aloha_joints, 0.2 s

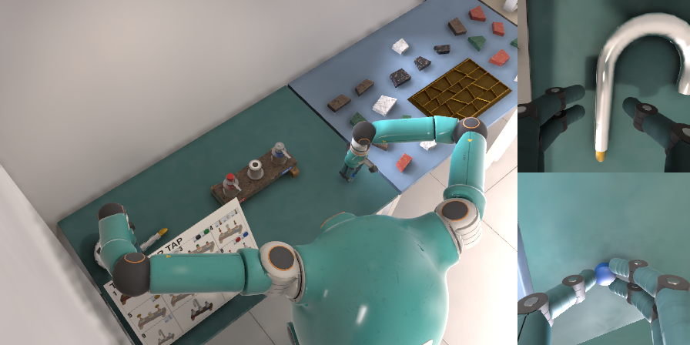R joints 82 57 -80 107 -100 76 132, 437 -163 26, 0 0 -100, -46 89 0, 12, tips 0 -16 145, 12 14 146, -12 12 146. L joints 98 109 -120 92 -71 56 23, 333 603 62, 1 0 -100, 87 49 0, 38, tips 0 28 145, 12 -27 147, -12 -27 147. Torso joints 465. Base. Camera -382 400 1545, 51 -14 -85, -26 -97 1
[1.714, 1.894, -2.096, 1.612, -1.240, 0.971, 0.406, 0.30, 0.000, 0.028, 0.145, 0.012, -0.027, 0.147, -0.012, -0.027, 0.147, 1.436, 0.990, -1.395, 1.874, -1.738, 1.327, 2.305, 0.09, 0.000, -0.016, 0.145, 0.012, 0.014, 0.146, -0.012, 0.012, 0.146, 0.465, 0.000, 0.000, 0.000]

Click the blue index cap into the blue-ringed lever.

[1.711, 1.889, -2.099, 1.608, -1.236, 0.968, 0.403, 0.30, 0.000, 0.028, 0.145, 0.012, -0.027, 0.147, -0.012, -0.027, 0.146, 1.516, 0.921, -1.383, 1.816, -1.680, 1.382, 2.321, 0.00, 0.000, -0.002, 0.139, 0.012, 0.003, 0.142, -0.012, 0.002, 0.142, 0.465, 0.000, 0.000, 0.000]
